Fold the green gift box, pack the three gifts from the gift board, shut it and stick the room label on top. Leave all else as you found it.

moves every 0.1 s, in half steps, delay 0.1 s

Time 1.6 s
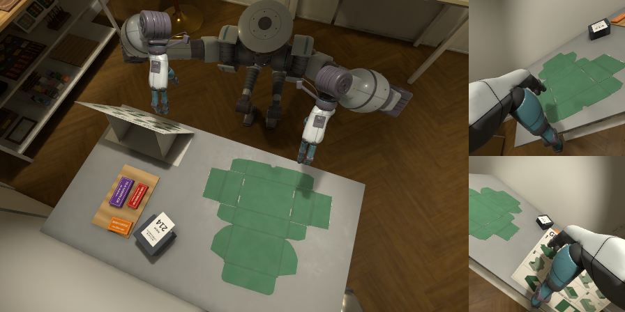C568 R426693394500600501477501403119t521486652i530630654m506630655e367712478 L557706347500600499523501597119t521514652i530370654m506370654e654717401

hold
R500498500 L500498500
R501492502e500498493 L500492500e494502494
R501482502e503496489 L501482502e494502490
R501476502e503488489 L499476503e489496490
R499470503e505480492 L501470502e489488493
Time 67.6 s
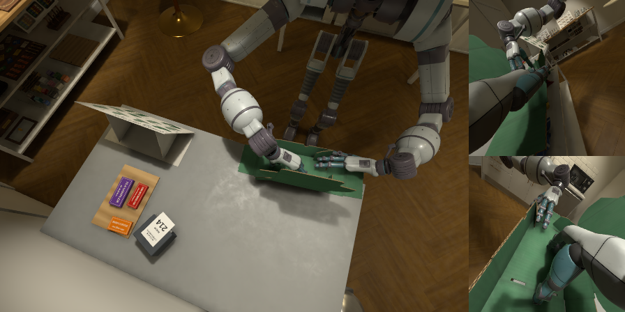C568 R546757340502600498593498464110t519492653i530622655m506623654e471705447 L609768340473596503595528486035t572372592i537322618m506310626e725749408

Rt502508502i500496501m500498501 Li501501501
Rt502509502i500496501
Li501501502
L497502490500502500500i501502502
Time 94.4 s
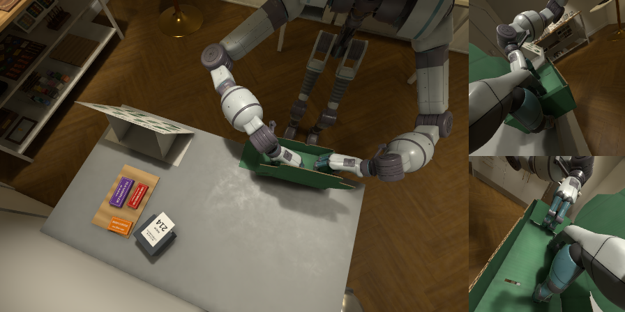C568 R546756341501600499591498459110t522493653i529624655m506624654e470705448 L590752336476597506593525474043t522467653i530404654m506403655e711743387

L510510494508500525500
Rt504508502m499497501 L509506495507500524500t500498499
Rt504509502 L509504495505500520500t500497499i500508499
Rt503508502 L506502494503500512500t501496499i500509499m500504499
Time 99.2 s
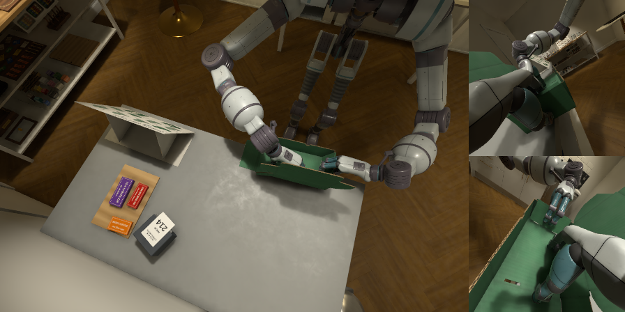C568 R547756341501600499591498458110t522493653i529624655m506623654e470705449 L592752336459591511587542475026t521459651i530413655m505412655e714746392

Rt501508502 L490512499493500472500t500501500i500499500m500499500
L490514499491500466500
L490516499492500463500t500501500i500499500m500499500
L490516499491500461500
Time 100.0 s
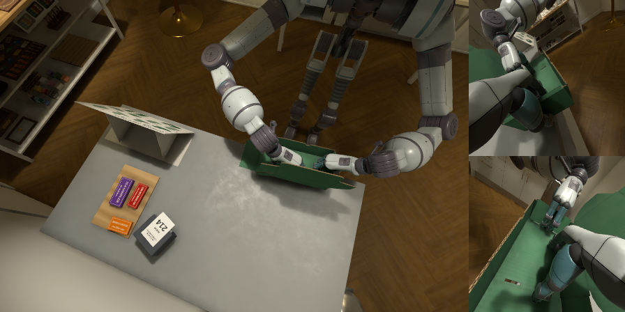C568 R547756341501600499591498458109t522494654i529624655m506624654e470705448 L591753336496600501596504473036t521463652i529407655m505407655e708736378

Rt500507501 Lt500504502m501501500
Rt500506501 Lt500502502
Rm499494502 Lt501500501i500503499
Lt501497500
Rt500506501 Lt500496500i500502500
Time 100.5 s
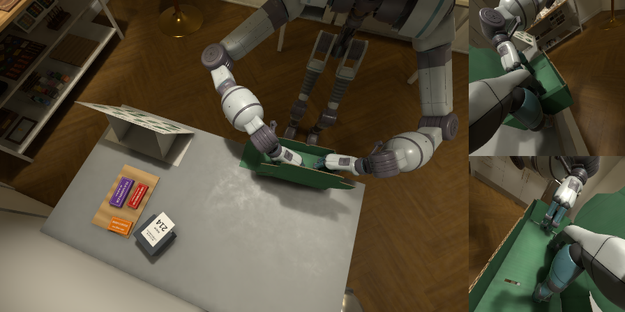C568 R547756341501600499591498458110t522493653i529624655m506624655e470705449 L591753336496600501596504473037t521465653i530407655m506407655e708736378

L500508496t500497500i500501500
Rt500505501 Lt500497500
Rm500494501 Lt500500499i500503500
Lt501490497i500509499m500505499
Rt500506501 Lt502481494i500516497m500508498
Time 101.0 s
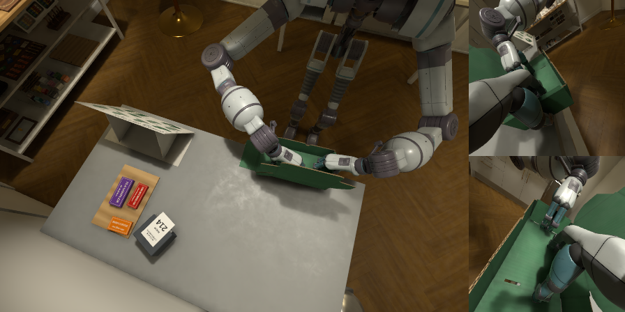C568 R547756341502600499591498458110t521493653i529624655m506623655e470705449 L591753336496600501596504473035t521462653i530407655m506407655e708736378

L501508495501500502500t502476492i500519496m500510497
L502504496503500510500
L504502495506500518500
L504502495507500524500e512524532
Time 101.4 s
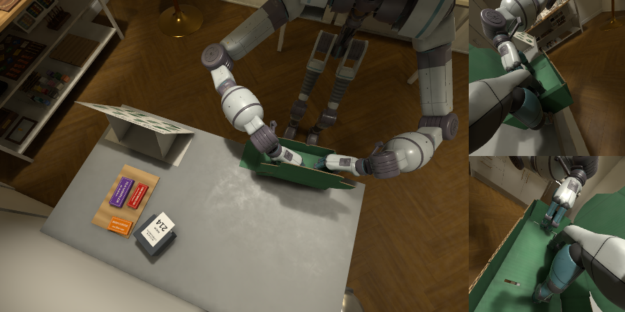C568 R547756341502600499591498458110t521493653i529624655m506623655e470705449 L591754336492600502596509473028t521459652i530410655m506409654e710738380

Rt500507501 L502500496507500524500m500508498
Rm499495500 L502500496507500524500i500517496
Rt500508502 L501500495507500524500
Rt500509502 L501500495507500524500
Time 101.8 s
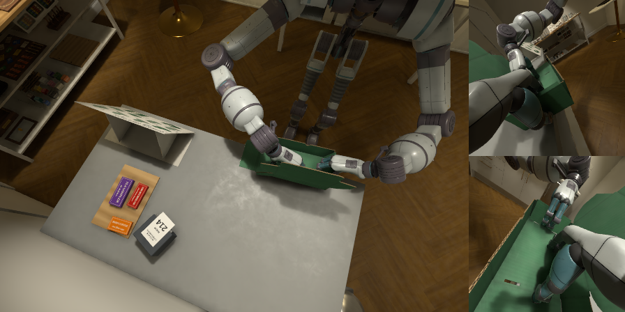C568 R547756341501600499591498458110t521492653i529624655m506623654e470705449 L592753336475597507593526473027t521458652i530411655m506411654e713743387

L502500496507500524500
Rt500509502 L502500496507500524500
Rm500495502 L501500497505500520500
Rt500509502 L498500497503500512500
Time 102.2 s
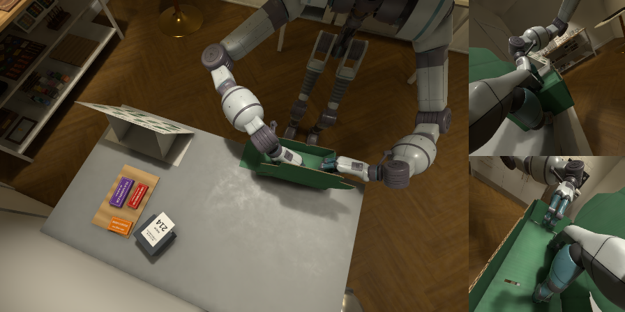C568 R547757341501600499591499458110t522493653i529624655m506623654e470705448 L592753336460591511587542475026t521458652i530412654m506411654e714747393

hold
hold
L498498497501500497500t502480493i499513496m500505498
Rt500508501 L500496496500500493500t501491498i500506499m500502500
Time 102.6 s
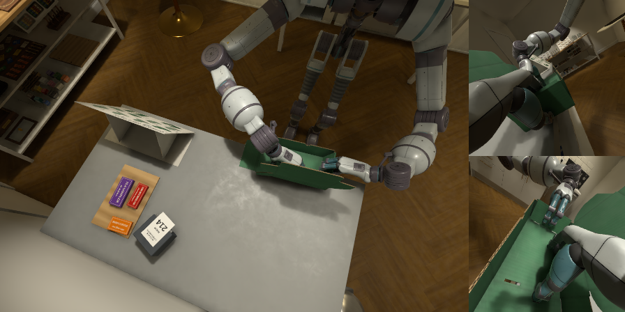C568 R547756341501600499591498458109t522493654i529624655m506623654e470705449 L592753335457590512586544475026t522458652i530412654m506411654e714747393

L500494496498500489500t500501500i501500500m500499500
Rt499507501 L501494495497500490500i500499500
Lt500501500
Rt499506501 Lm500500499
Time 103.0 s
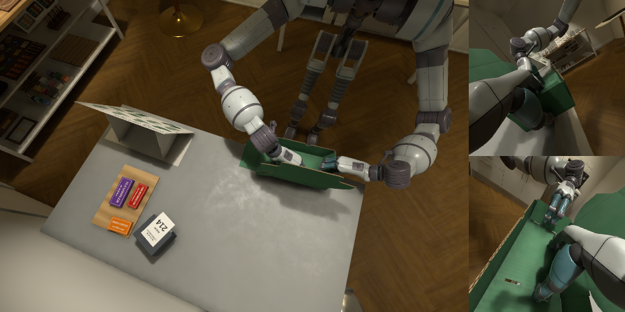C568 R547756341501600499591498458109t522494653i529624655m506624655e470705449 L592752335464593510589538474030t522460652i531410655m506409654e714744390

L502504496502500499500
Lt500501501i500501500m500500501
Lt500500501m500499501
Lt500499501
Lt500497500
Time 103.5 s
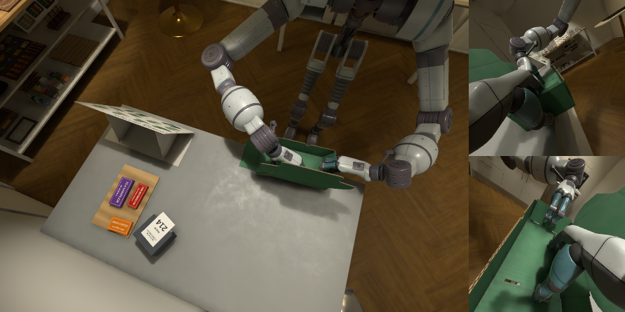C568 R547756341501600499591498458110t521493653i529624655m506623654e470705449 L593751335464593510589538475032t521461653i530408655m506407655e714744390

Lt500496500
Lt500496500
Lt500497500
Rt499507501 L498504497t500498499i499505499m500503499
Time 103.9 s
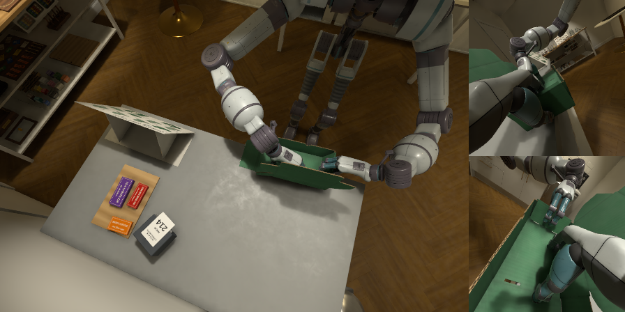C568 R547756341501600499591498458110t521493653i529624655m506623654e470705449 L593752335464593510589537475029t522457654i530408655m506407655e714744390

Lt501488496i499511498m500506499
Lt502479491i499517496m500509497
Rt500508502 Lt503476491i500517496m501508498
Lt503477491i500516496m501507498
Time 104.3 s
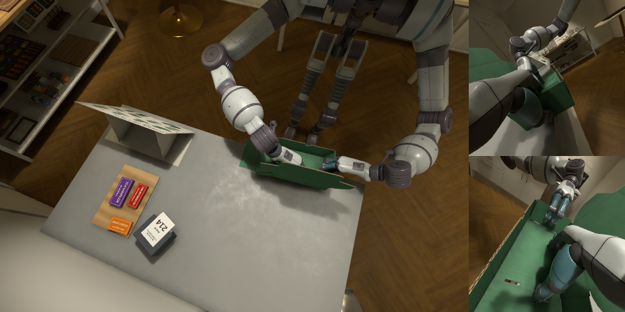C568 R547756341501600499591498458110t521493653i529624655m506623654e470705449 L593752335464593510589537475020t522454652i530413654m506412653e714744390

Rt500509502
hold
hold
Rt499508501 L497500499500492496500
L496502500499484491500
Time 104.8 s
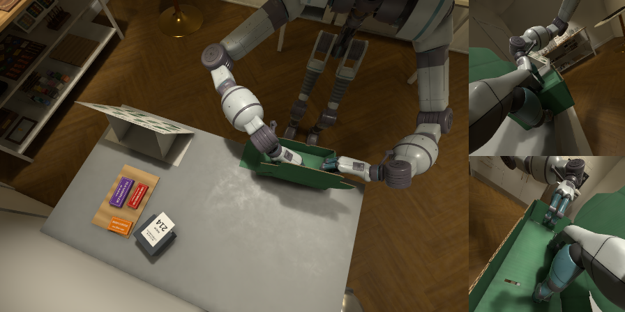C568 R547756341501600499591498458110t522493653i529624655m506623654e470705449 L593752335465593509590536476020t522453652i530414654m506413653e715744390

L494502501501478490500
L497504502501478490500
L496504500501478490500
L496506500500478488500t506477491i499511497
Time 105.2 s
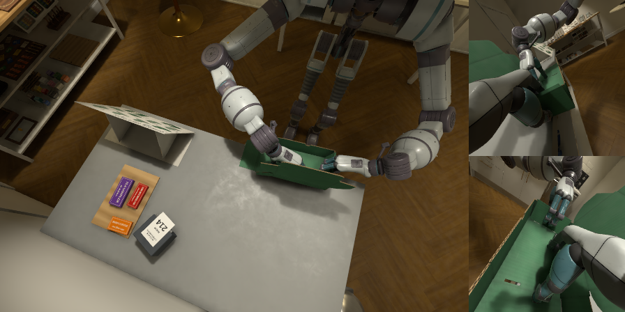C568 R547756341501600499591498458110t521493653i529624655m506623655e470705449 L593752336471596505595529491019t519454652i530417653m507412653e717744391

L496506500500476488500
L496506500500476488500
Rt500509502 L496508500500476488500
L495510499499476487500t510477491i500508498m499508498
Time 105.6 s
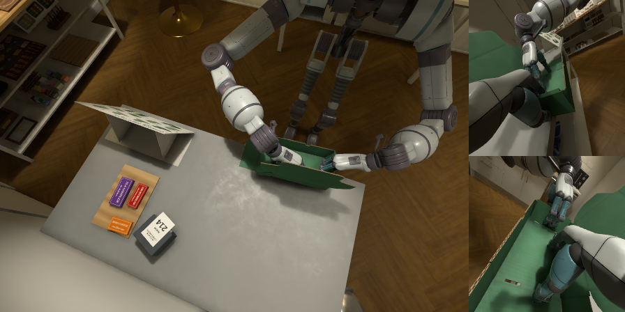C568 R547756341501600499590498457110t521493653i529624655m505623655e470705449 L593752336478598500597522506018t516454652i530419653m507411653e719743392

L496510498501476486500
L496510498502478487500t513476491i499506499
L498510497502484492500
L500512496501492495500t515476491m498510499
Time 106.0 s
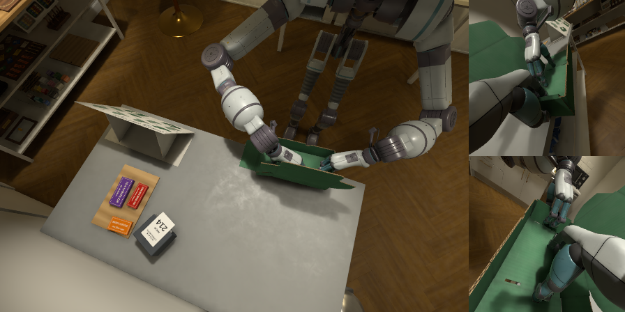C568 R547756341501600499591498458109t521494654i529624655m505624655e470705449 L592752337485599497597516519018t514454652i530420652m507409653e718744392

Rt500508501
Rm501494500 Lt517475490
Rt500507501
hold
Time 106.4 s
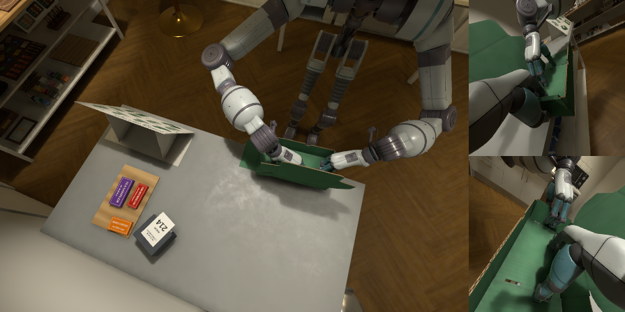C568 R547756341501600499590499457110t521493653i529624655m506624654e470705448 L592752337485599497597516519019t514454652i530420652m507409654e718744392

Rm501494501 Lt518475490
Rt500508502
Rm501494502
Rt501509502 Lt520475490m498511498
hold
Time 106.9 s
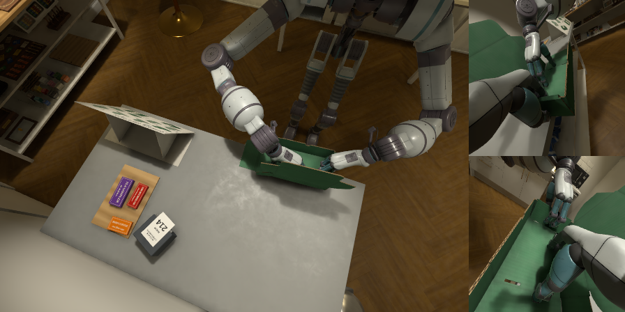C568 R547756341501600499590498457109t521494654i529624655m506624654e470705449 L592752337485599497597515518019t515454652i530420652m507409654e718744392

Rt500508501 L501512495503504501500
R498530501m500493501 L501510495503512505500
Rt500507501 L501510495502514508500
L501510495503516510500
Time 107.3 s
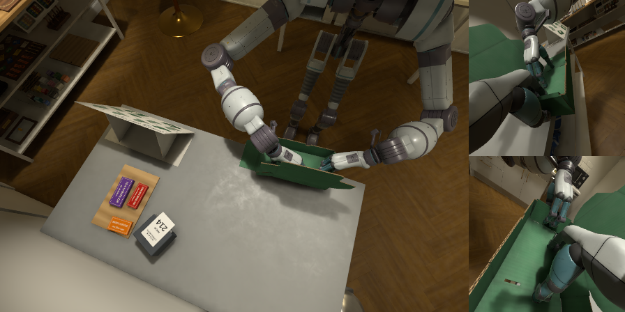C568 R547756341501600499590498457110t521493653i529624655m506623654e470705449 L593752336480598498598520510019t517454652i530419653m506410654e719743392

Rm500494502 L501510495503516510500
L501508495503516510500
L500508496503518510500
Rt500509502 L500508496503518510500
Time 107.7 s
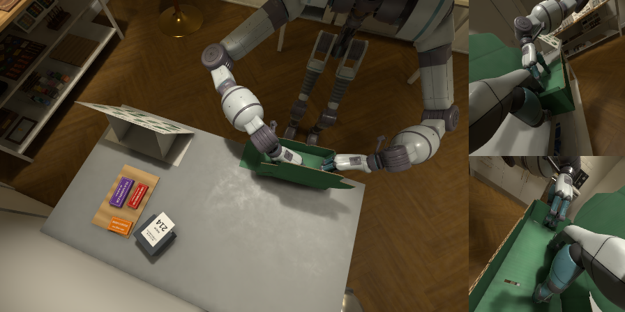C568 R547756341501600498591498458110t521492653i529624655m506623655e470705449 L593752336473596502596527496018t520452652i530417653m505411654e719743392

L500506496502518511500
L498506497502518511500t514478490i499511497m500508497
Rt501510502 L498504497502518511500
Rm499495501 L498504497502518511500
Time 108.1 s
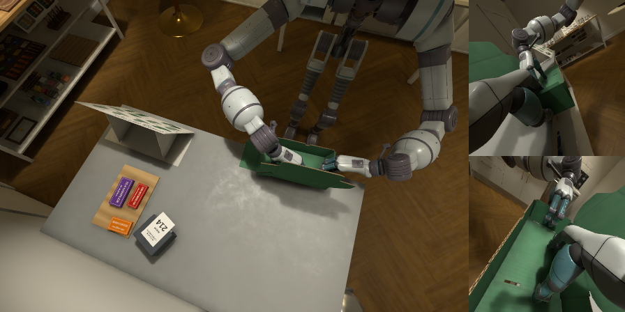C568 R547756341502600498591498458110t521492653i529624655m507623655e470705449 L593752336467594507592534482018t523451651i530414654m505412654e718743391

L498502497503520512500t511480492i499514497
L500502496503518510500
Rt501509502 L498502497502512508500
Rm498496501 L497502499502504503500t507481492i500516496
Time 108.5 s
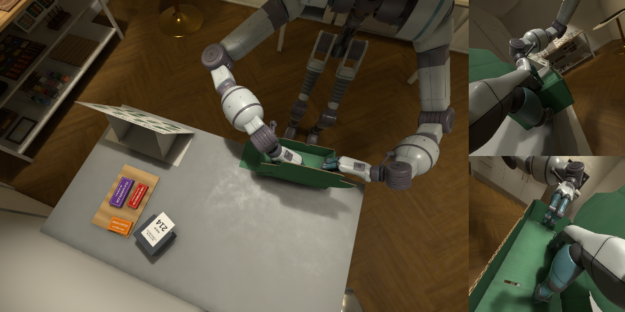C568 R547756341502600499591498458110t521492653i529624655m507623654e470705449 L593752335462592512587540471017t526451651i529413655m504413653e715744390

hold
L497500499
hold
Lt505481493
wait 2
Rt501508501 L501500497
Rm498497501 L502498496t504481492
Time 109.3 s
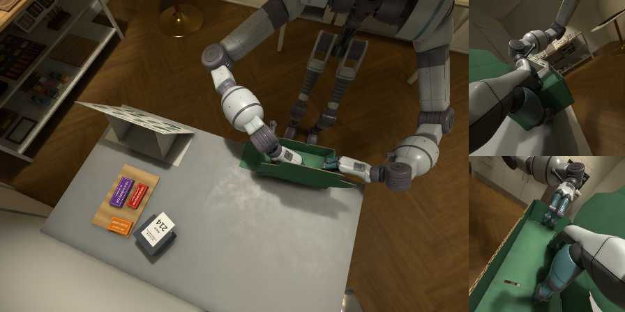C568 R547756341502600499591498458110t521492653i529624655m506623654e470705449 L594752335462592512587540472017t526450651i530413655m504413653e715743390

R496532500 L503498498
Rm497497502 L505496497
L507494496t503482493
L509492495
R497532499 L509492495
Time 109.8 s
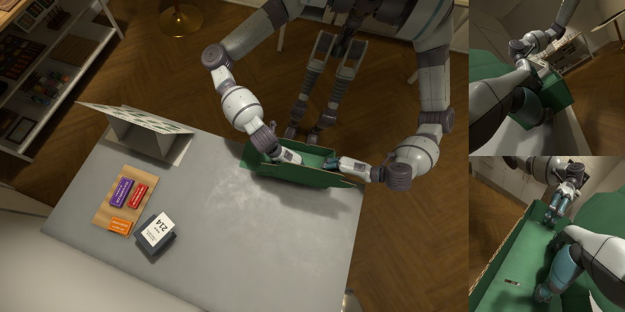C568 R547756342502600499591498458110t521493653i529624655m506624655e470705449 L594752335462592512587540472016t525450651i530413655m504413654e716743390

L510492494
Rt501507502 Lt502484493i500517495
Rm497495501 L509492495
Rt501507502
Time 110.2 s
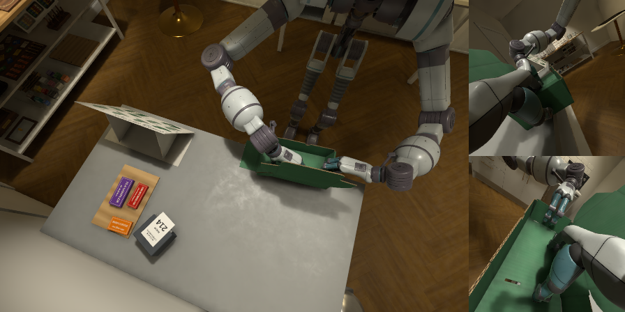C568 R547756341502600499591498459109t521494654i529624655m506624655e470705449 L594752335462592512587540472016t525449651i529412655m504412654e716743390

hold
Lt501485494i500518495m501507498
Rt501506501m497494502
hold
Rt501505500
Rm497494501 L507494496500500500500
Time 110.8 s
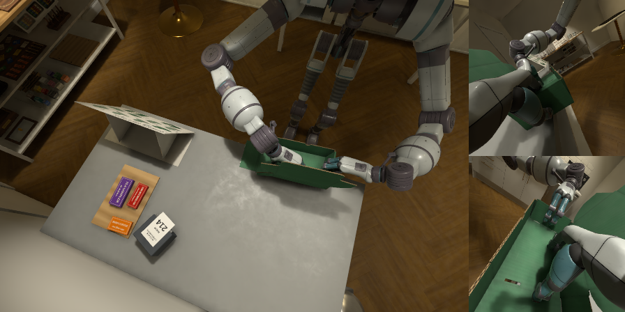C568 R547756341502600499591498459109t521494654i529624655m506624655e470705449 L594752335462592512587540472016t524449651i529412655m504412654e716743390

R496532500t501504501 L505496497498500492500
L503498498495500484500t500485494
R496530500m497494501 L502500499494498478500t500486494
L502504499495498475500
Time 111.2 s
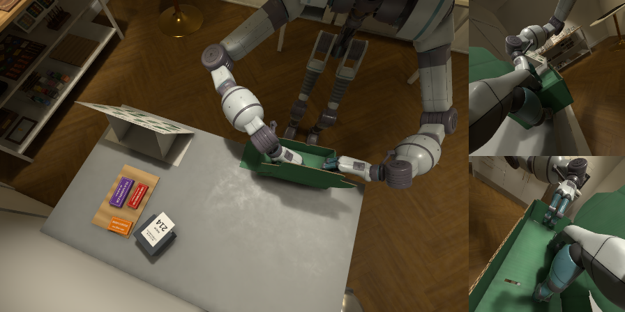C568 R547756341501600499591498459109t521494654i529624655m505623654e470705448 L594752335472596508591530472015t524449651i530413655m505412654e716740386

Rm498494501 L501508497495498475500m501507498
L499514498495498475500t500486494
R495530499t502503500 L499518498494498474500
Rm500494501 L500520500495498475500
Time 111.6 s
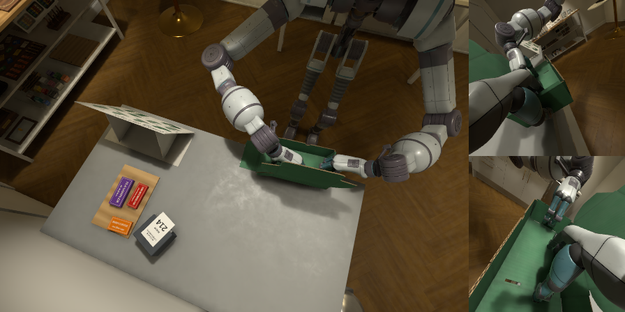C568 R547756342501600499591498459109t521494653i529624655m504623654e470705448 L594752335487599503596513473014t523449651i530414654m505414653e714736381

L503520498497498483500t500486494i500515496
Rm500494502 L509518495t501483493i500514497m501504500
Rt502504501m500494502 L511516496499502494500
Rm500494502 L513514495
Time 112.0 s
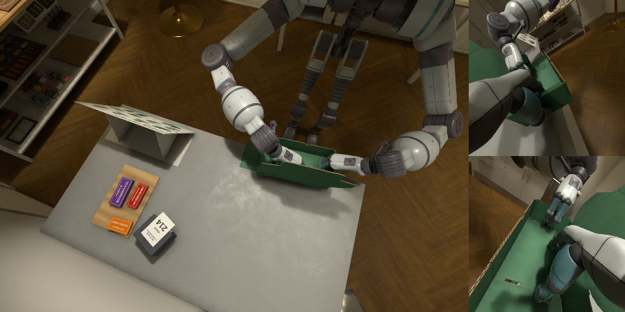C568 R547756341501600499591498458109t521494653i529624655m505623655e470705448 L594752336493600501596507474014t523448651i529414654m505413653e713735379

Rt502505502 L515512494
Rm500494501 L515510494
Rt502505502 L515508494m501507498
L516508493
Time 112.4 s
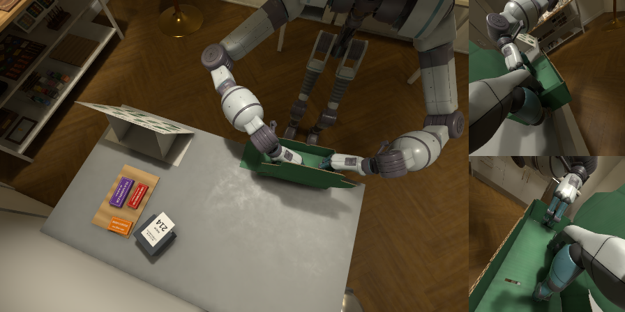C568 R547756341501600499591498458108t522495654i529624655m506624655e470705448 L595751335493600501596507474014t523445650i529411654m506410654e714735379

Rt502504501
hold
Rt501501500
Rt500499499m500494501 L509508495501500497500
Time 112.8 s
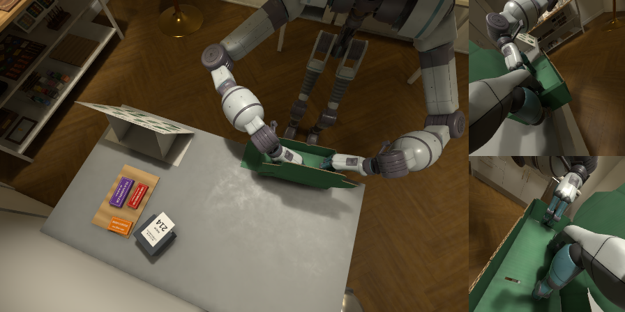C568 R547756341501600499591499458106t523497655i529624655m506623655e470705448 L596751335494600501596506474014t523445650i530411654m506410654e714734379

Rt500498499
hold
Rt499498499 Lt501490496i500513497m500506498
R494530501t499497499 L502510496t500497499i500505500m500502500
L495512499t500501500i500500501m501500500
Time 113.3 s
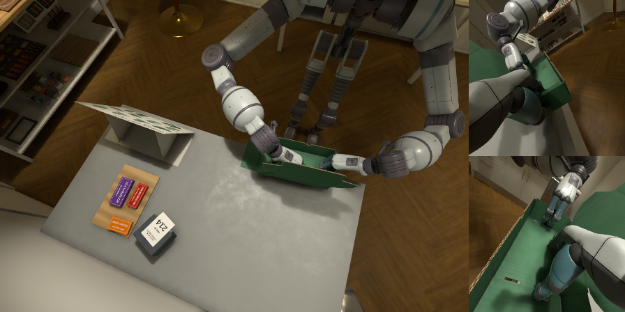C568 R547756341501600499591499458107t523495653i529624655m506623655e470705448 L596751335494600501596506474015t523445650i530410655m506409654e714734379

Rt498497499 L488516500i500499500m500499500
Rt498497499 L487516501t499506502i500504499m500501500
R492528502m500496501 L488512500t501495499i500511498m500505499
Rt498499500m500497501 Lt502483493i500516496m500508498
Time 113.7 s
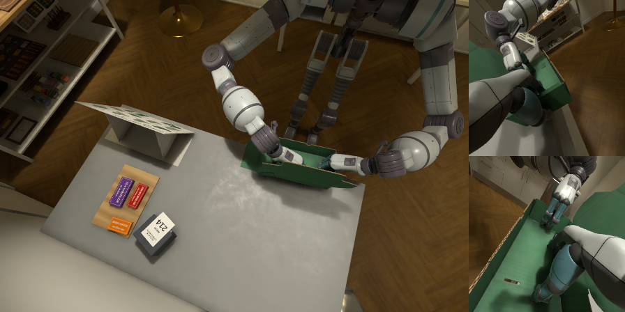C568 R548756341501600499591498458108t522494653i529624655m506622655e470705448 L594752336494600501596506474020t522452652i530412654m506410654e713735379

Lt503476490i500515497m500508498
Rt499501501m500498501 Li500512497
L496502498502500508500t502481492
Rt500504501m500500501 L498500497505500516500i500510497m500503499
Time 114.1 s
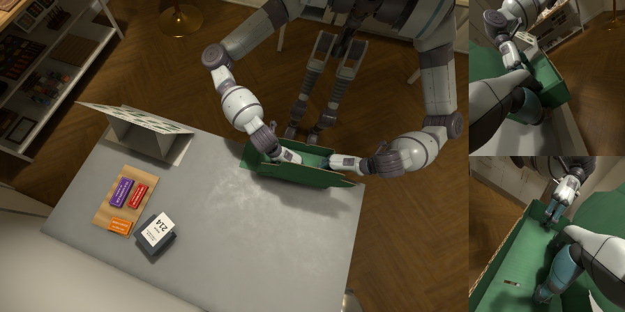C568 R547756341502600498590498457110t521491653i529624655m506620654e470705449 L594753336493600502596507474008t523445650i530417654m506416653e713735379

Rm500501501 L501500497505500520500
Rt500504501m500502501 L501498497506500522500t502483493i499511497m500504499
Rm500502501 L501496497506500522500
Rm500503501 L500496496505500520500t502483493
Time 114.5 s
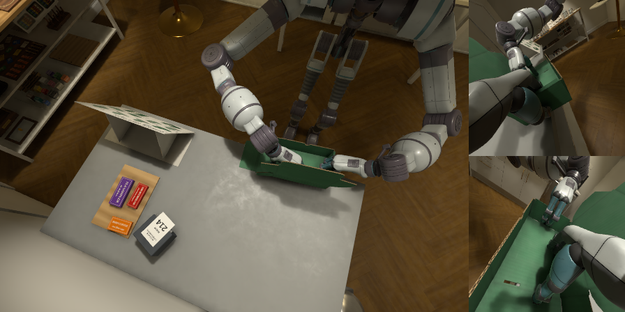C568 R547756341502600498590498457109t521492653i529624655m506620654e470705449 L595753336479598506594522475007t522445650i530418654m506417653e716739385

Rt500504501m500504501 Lt502482492i500511497m500504499
Rt500504501
Rm500505501 Li500511497
hold
Rt501504501m500506501
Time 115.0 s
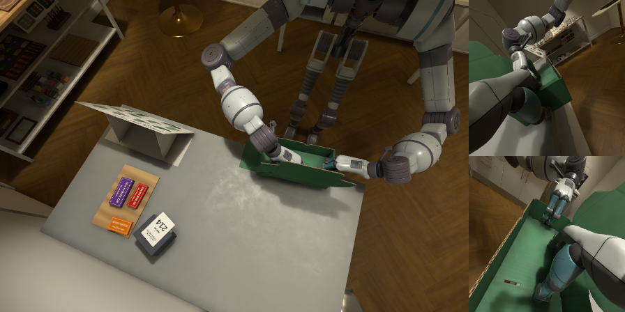C568 R547756341502600498590498457109t521493653i529624655m506621654e470705449 L595753336475597506593526475006t522444650i530418654m506417653e717740386

L496496498502502503500
Rm500506501
Rm500507501 L496496498501500502500
hold
Rm499508501
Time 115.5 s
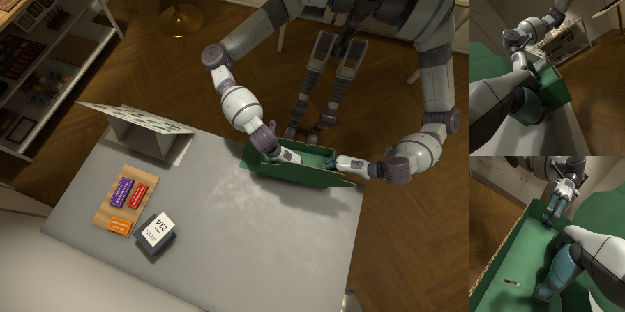C568 R546756341502600498590498457109t521493654i529624655m506621654e470705449 L595753336474596507593527475006t522444650i530418654m506417653e717740387

Lt502486494i500508498m500503499
Rm499509501 L490496499t501495498i500503499m500501499
R501526502t501503500 L487496501t499507502i500499500m500499501
Rm499508500 L487496501t500495498i500506499m500502500
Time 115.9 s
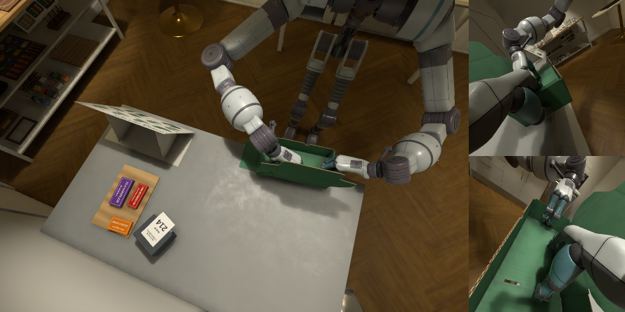C568 R546756341502600498590498457110t521493653i529624655m506623655e470705449 L594753336474596507593527475012t522449652i530418654m506417653e717740386

Lt502481492i500512497m500504499
Lt503475490i500513497m500507498
Lt503475489
Rt502504501 L491502501499500494500t503476490m500504499
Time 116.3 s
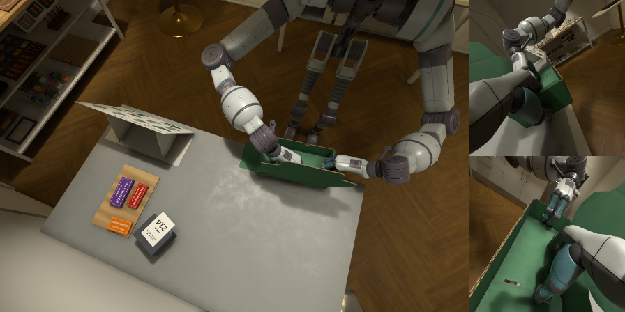C568 R547756341502600498590498457112t521492653i529624655m506625655e470705449 L594753336474596507593527475005t522448651i530424653m506422652e716740386

Rm500505500 L488502500497500488500t502477491m500502500
L488504500497500483500
Rm500503500 L488508500497500483500t502478490
Rm500502500 L488510500495500484500m500502499
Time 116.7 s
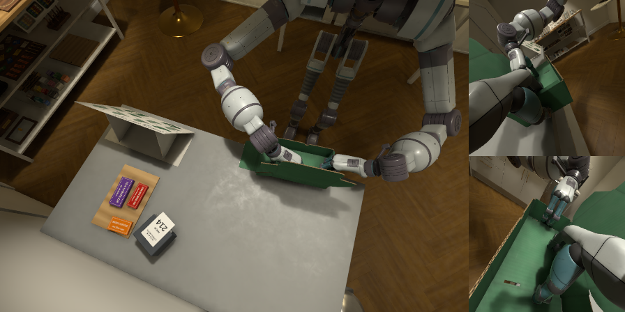C568 R546757341501600498591498458113t521492653i529624655m505627654e470705449 L594753336484599504595516475004t522447652i530424653m506422653e715737382

Rt503506502m500501500 L488510500495500484500
hold
Rm501500501
Rm501499501
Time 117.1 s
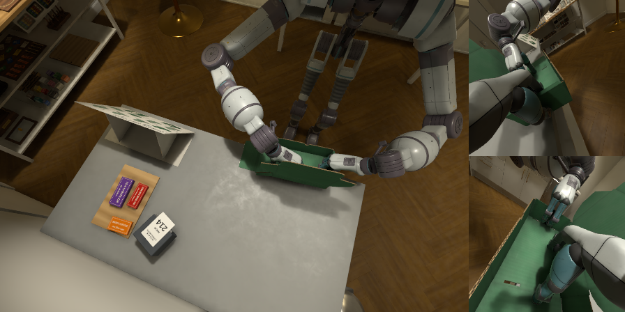C568 R547757341501600499591498458113t521491653i529624655m505626654e470705449 L593753336491600502596509475004t522447651i530424653m506422652e713736380

hold
Rt504507501m501498501
hold
R498522501m501497501 Lt502478490
R501518502t504508502m501496501
R501514502t504509502 Lt502483493i499505499m500501500
Rm501495501 L490508494t500494498i500502500
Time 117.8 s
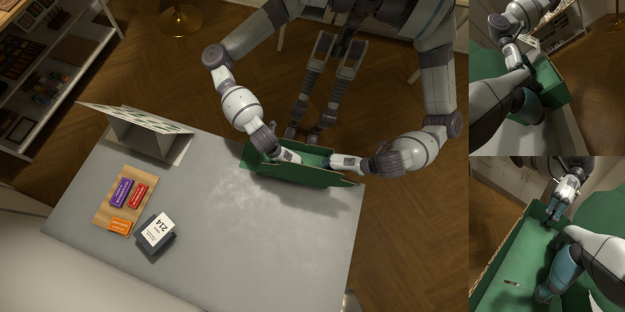C568 R547757341501600499591498458113t521491653i529624655m505626654e470705449 L593753336491600502596509475004t523447651i530423653m506422652e713736380

Rt503510502 L488506491t500501500i501500500m500499500
Rt503510502m501495501 L488504488i500500499
R501514502t503511502 L490496487t499500500i500499500m500499500
L495456491t499499499i500499500m500499500
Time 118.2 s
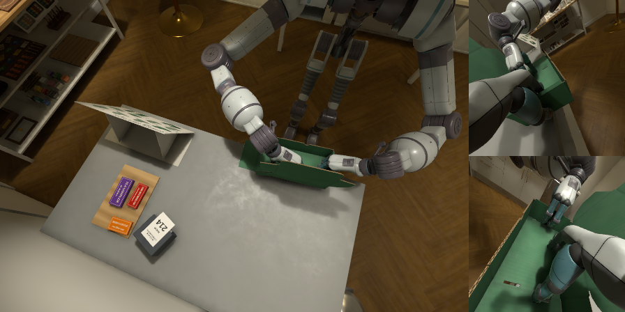C568 R546756341501600499590498457111t522493653i529624655m506625654e470705449 L592753335491600502596509475010t524452652i530422653m506421652e711736378

R501514502t502511502 L501416497t498499499i500497500m500497500
Rt501512502m501495501 L518404499t498505499i500494500m500494500
L532422495t498512500i499492501m500492501
Rt501512502 L526456494502500499500t499512500
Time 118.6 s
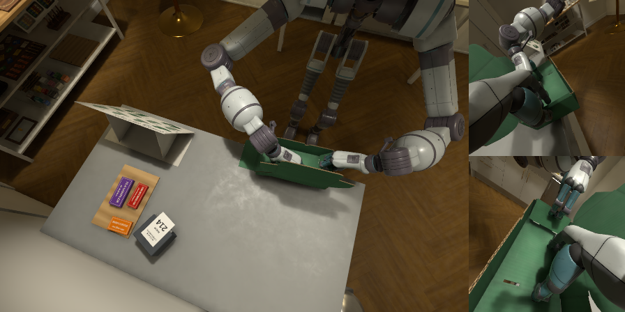C568 R546756341501600499591499458109t523495654i529624655m506624654e470705449 L594737334491600502596509475019t522456652i530417654m506416653e713729373

Rt501511502m501495501 Lt500508501i500498501m500499501
Rt500510502 L499502498i500501500m500502501
Rt500510502 Lm500503501
Rm500496501 Lm500503500
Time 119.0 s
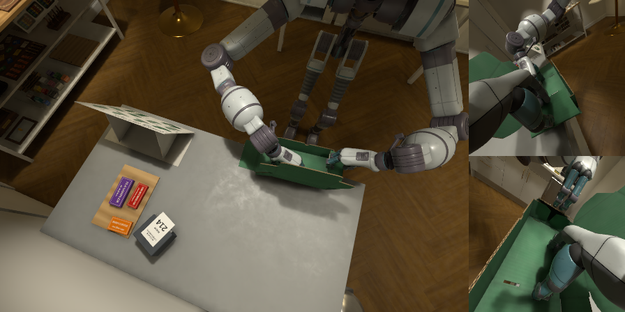C568 R546756341501600499590499457106t523496654i529624655m506623655e470705449 L596733334492600502596509475033t521466653i530413655m506413654e713728373

Li500501500
R501518502t499508501 L501500497500500504500t500506500i500495500m500495500
R501522502t499507501 L504494495504500514500t500510500i500491500m500491500
Rm500496500 L506492494505500520500t500512500i500488500m500489500
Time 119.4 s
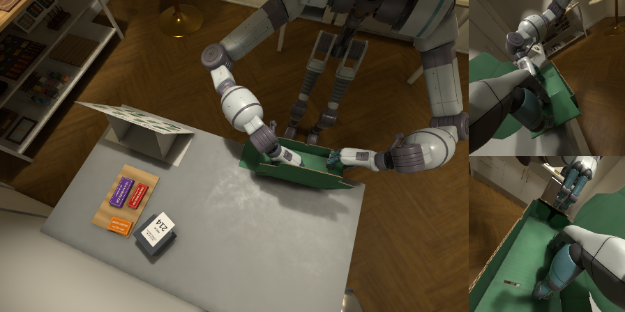C568 R546756341501600499590499457106t523497654i529624655m506623655e470705449 L596732334489599502596511475038t521470653i530411654m506412654e714729374

Rt499506501 L509492495507502524500t500511500i500489500m500489500
R500522500t499505501 L509494492507502524500t500511500i500489500m500489500
Rm501497501 L511496491506500522500t500511500i500490500m500490500
Rt499505501 L511498491506500522500i500494500m500494500
